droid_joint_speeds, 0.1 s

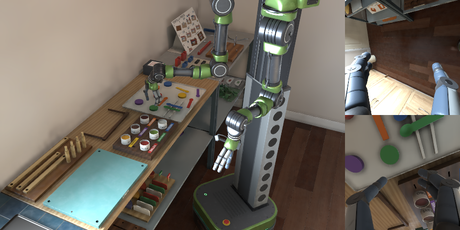R joints 22 -8 101 -29 -67 -128, 413 -407 99, 0 2 -100, -35 94 2, 66, tips 0 -42 145, 12 41 147, -12 40 147. L joints 26 -17 120 5 -109 6, 385 358 166, 50 24 -83, -69 -46 -55, 126, tips 0 75 145, 12 -74 147, -12 -74 147. Torso joints 816. Base. Camera 1135 1395 1305, -36 -75 -56, -90 43 0

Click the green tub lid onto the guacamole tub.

[0.35, -0.02, -0.23, 0.05, 0.41, -0.09, 0.48, 0.000, 0.000, 0.000, 0.000, 0.000, 0.000, 0.000, 0.000, 0.000, 0.00, 0.00, 0.00, 0.00, 0.00, 0.00, 0.00, 0.000, 0.000, 0.000, 0.000, 0.000, 0.000, 0.000, 0.000, 0.000, 0.000, 0.000, 0.000, 0.00]
